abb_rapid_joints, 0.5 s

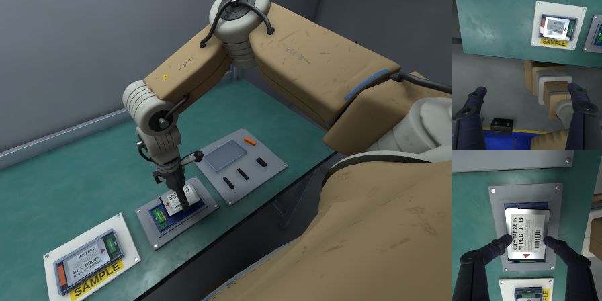R joints 101 16 -122 100 -60 5 6, 373 -170 58, 0 0 -100, -97 23 0, 50, tips 0 -32 146, 0 35 147. L joints 136 32 -106 131 -71 34 -81, 284 213 272, 0 0 -100, 0 -100 0, 126, tips 0 75 146, 0 -74 147. Torso joints 571. Base. Camera 74 -55 581, 47 -47 -75, -70 -71 0
T_ROB_R: MoveAbsJ [100.6,15.5,-121.8,100.1,-59.9,4.6,6.3], vmax, fine, tool0;
T_ROB_R: g_MoveTo 49.6;
T_ROB_R: Set_thumb [0.0,-31.6,145.9];
T_ROB_R: Set_index [0.0,34.7,146.8];
T_ROB_L: MoveAbsJ [135.6,32.4,-106.4,131.4,-71.0,33.8,-80.7], vmax, fine, tool0;
T_ROB_L: g_MoveTo 126.1;
T_ROB_L: Set_thumb [0.0,74.6,146.0];
T_ROB_L: Set_index [0.0,-74.0,146.6];
Set_torso [571.1];
Set_base [0.0,0.0,0.0];

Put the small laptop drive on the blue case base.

T_ROB_R: MoveAbsJ [100.1,14.4,-122.6,99.2,-58.5,4.3,2.7], vmax, fine, tool0;
T_ROB_R: g_MoveTo 35.1;
T_ROB_R: Set_thumb [0.0,-17.7,142.2];
T_ROB_R: Set_index [0.0,12.8,141.6];
T_ROB_L: MoveAbsJ [135.5,32.4,-106.4,131.5,-70.9,33.6,-80.7], vmax, fine, tool0;
